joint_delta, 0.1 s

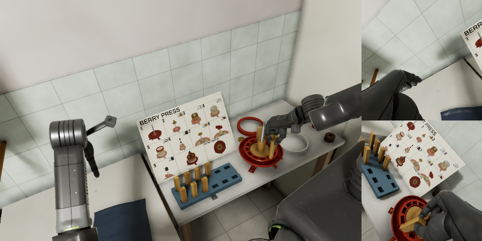R joints 67 78 -71 137 57 -63 47, 370 -249 171, 0 0 -100, 95 30 0, 0, tips 15 37 124, 16 58 126, 7 45 63, -10 43 56, -22 42 51. L joints 78 57 -44 87 65 -90 19, 550 390 339, 0 0 -100, -100 0 0, 96, tips 15 12 123, 21 -106 124, 4 -106 125, -13 -107 122, -28 -104 102. Torso joints 318. Base. Camera -66 387 883, 69 -37 -62, -54 -83 -10

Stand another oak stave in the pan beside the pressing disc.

R491550502435584583351499t502515495i503486494m500500500r500500500l500500500 L500500500500500500500500 B500500500
